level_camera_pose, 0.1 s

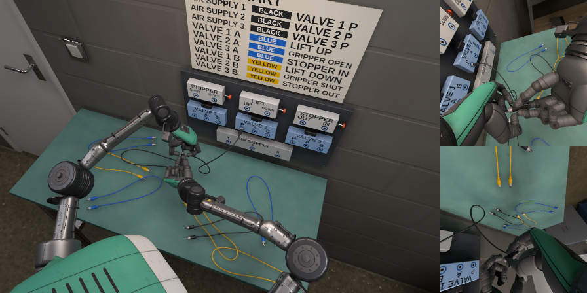R -134 867 585, -6 -4 100, -59 81 -1, 3, tips 15 37 124, 25 56 126, 8 55 127, -9 40 59, -21 40 54. L -136 877 606, -27 95 -17, -94 -30 -16, 11, tips 16 -29 105, 17 -66 107, 7 -43 68, -10 -42 59, -22 -41 53. Base. Camera 1104, -1 80 59, 100 1 0
R466717396494496600441581499003t500500500i500500500m500500500r500500500l500500500 L466719402473595483406470484011t500500500i500500500m500500500r500500500l500500500 B500500500

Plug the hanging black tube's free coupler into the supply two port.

R467717396494496600441581499000t502517494i497490496m497487494r499501499l500501499 L466720401473595483406470484018t502507502i500499500m500500505r500501505l501501504
